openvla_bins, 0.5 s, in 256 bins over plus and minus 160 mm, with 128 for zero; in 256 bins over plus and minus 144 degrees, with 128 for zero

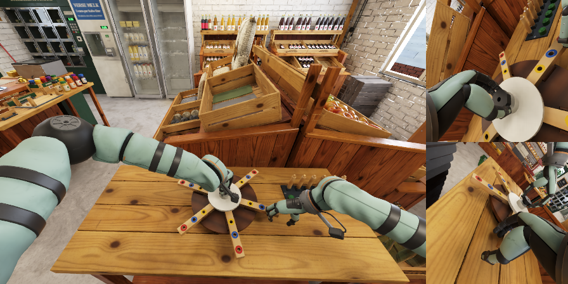R 222 259 517, 0 79 61, -95 -19 26, 42, tips 13 12 105, 17 67 106, 4 67 105. L 43 168 562, -2 79 62, -47 53 -70, 30, tips 14 -18 104, 19 -61 105, 3 -60 105. Base. Head 1 32. Camera 1412, 0 -79 -61

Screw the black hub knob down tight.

128 128 128 128 128 128 134 128 128 128 128 128 128 128 128 128 127 129 128 128 159 152 49 127 128 128 128 128 128 128 128 128 128 128 128 128 128
